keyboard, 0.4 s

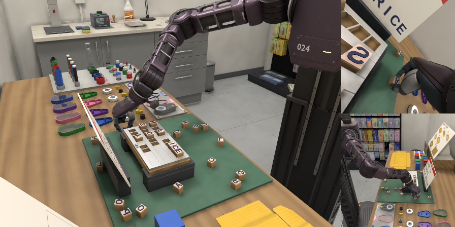R -156 461 780, -4 98 17, -96 1 -27, 6, tips 13 26 105, 14 53 105, 5 36 59, -8 34 53, -17 33 47. Base. Camera 491, 0 46 89, 100 0 0

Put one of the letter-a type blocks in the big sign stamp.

> r5 x6 middle 0 0 -3 ring 0 0 -2 little 0 0 -1
